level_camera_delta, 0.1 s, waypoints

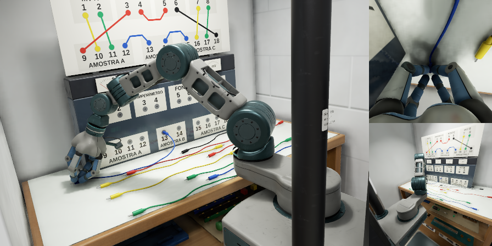R -398 414 913, -48 87 -8, -24 -22 -95, 14, tips 0 -17 157, 16 0 158, 0 16 158, -16 0 157. Base. Camera 441, -3 28 96, 99 10 0

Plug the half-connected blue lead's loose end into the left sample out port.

R500504500500500501491t500504500i495500500m500495500r505500500 B501500500
